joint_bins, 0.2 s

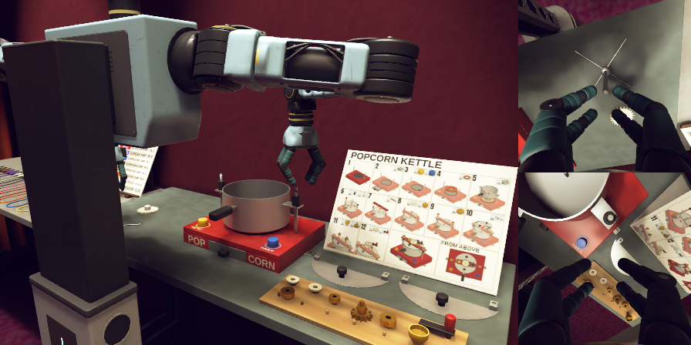R joints 75 74 -86 134 79 -85 106, 344 -244 1052, 0 0 -100, 70 -71 0, 34, tips 19 -25 131, 19 25 131, -19 25 131, -19 -25 131. L joints 61 109 -102 136 -114 57 108, 237 389 957, 0 -1 -100, 26 97 -1, 19, tips 18 18 131, 19 -18 131, -19 -18 131, -19 18 131. Torso joints 840. Base. Camera -460 -686 1301, 79 56 -25, 57 -82 -1

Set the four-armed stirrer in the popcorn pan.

128 128 128 128 128 128 128 77 128 128 128 128 128 128 128 128 128 128 128 128 126 126 127 127 125 126 130 44 128 128 128 128 128 128 128 128 128 128 128 128 128 128 128 128
